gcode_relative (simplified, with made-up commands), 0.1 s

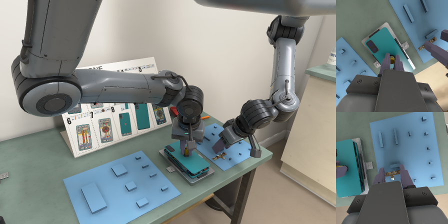R 201 -170 36, 50 -1 -87, -1 -100 1, 42. L 234 -36 56, 18 -18 -97, -70 -71 0, 14. Base. Camera -221 378 521, 71 -52 -47, -57 -82 4

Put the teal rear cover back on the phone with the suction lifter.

T2 G91 G1 X0.4 Y0.2 Z-3.3 A0.0 B0.0 C0.0 S0.0
